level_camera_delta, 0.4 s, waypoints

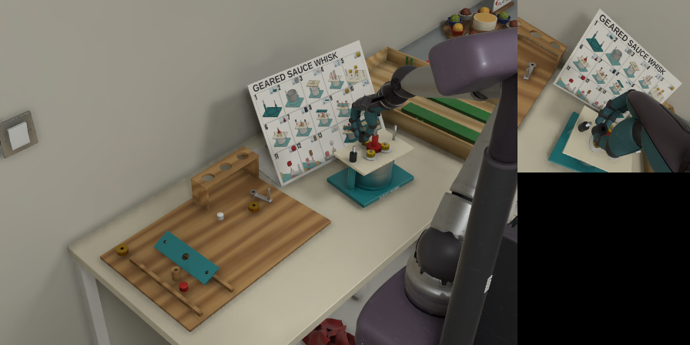R 257 1038 1481, -1 100 0, -55 0 83, 11, tips 15 34 124, 24 59 125, 6 60 125, -10 43 56, -22 42 51. Base. Camera 1248, -1 62 79, 100 1 0

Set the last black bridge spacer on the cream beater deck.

R599485600501513499489t501516495i499494498m500490495r500500500l500500500 B500500500
